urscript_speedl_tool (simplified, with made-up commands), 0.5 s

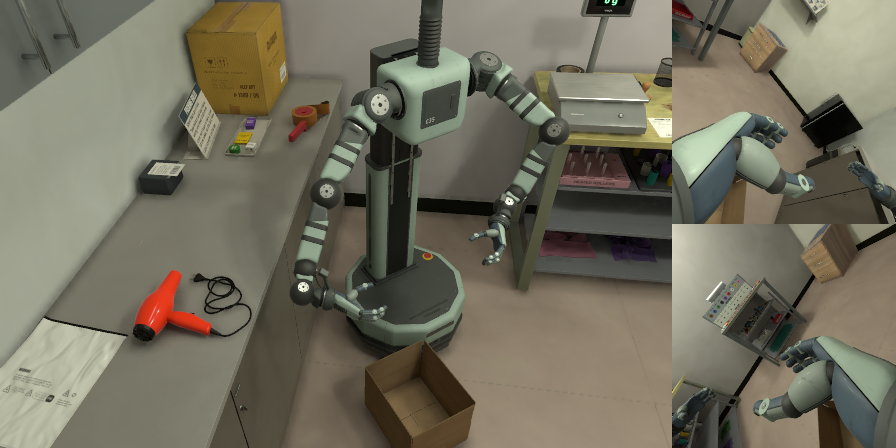R 63 1052 935, 89 1 46, 43 34 -84, 62, tips 13 2 104, 18 77 105, 3 76 105, -11 77 102. L 379 1048 1108, -88 0 -47, -44 -35 83, 62, tips 12 -2 104, 18 -76 105, 3 -76 105, -11 -77 102. Base. Camera 1895, -3 64 76, 100 4 0

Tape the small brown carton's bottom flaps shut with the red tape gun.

right: speedl(in_tool([-0.086, 0.031, 0.002, 0.00, 0.00, 0.00]), a=5)
right: rq_move(59)
right: set_thumb([0.000, 0.000, 0.000])
right: set_index([0.000, 0.000, 0.000])
right: set_middle([0.000, 0.000, 0.000])
right: set_ring([0.000, 0.000, 0.000])
left: speedl(in_tool([-0.087, -0.031, 0.001, 0.00, 0.00, 0.00]), a=5)
left: rq_move(59)
left: set_thumb([0.000, 0.000, 0.000])
left: set_index([0.000, 0.000, 0.000])
left: set_middle([0.000, 0.000, 0.000])
left: set_ring([0.000, 0.000, 0.000])
set_base([0.000, 0.000, 0.000])
